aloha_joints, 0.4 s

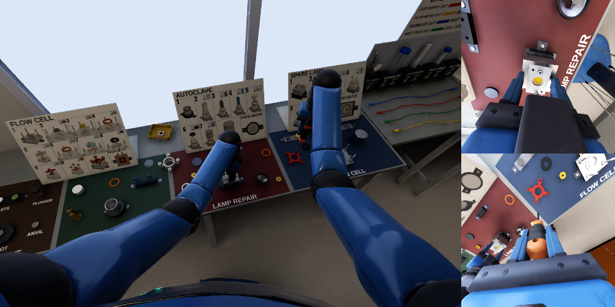R joints 3 42 69 0 -111 -169, 661 -247 271, 0 0 -100, -24 -97 0, 32. L joints -20 30 57 0 -87 -52, 575 34 84, 0 0 -100, -96 -30 0, 56. Torso joints 845. Base. Camera 103 4 910, 57 3 -82, 6 -100 0
[-0.354, 0.518, 1.000, -0.002, -1.518, -0.916, 0.59, 0.054, 0.740, 1.197, 0.003, -1.937, -2.955, 0.34, 0.845, 0.000, 0.000, 0.000]

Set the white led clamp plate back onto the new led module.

[-0.351, 0.506, 1.057, -0.002, -1.563, -0.910, 0.59, 0.028, 0.756, 1.166, 0.003, -1.923, -2.955, 0.00, 0.845, 0.000, 0.000, 0.000]
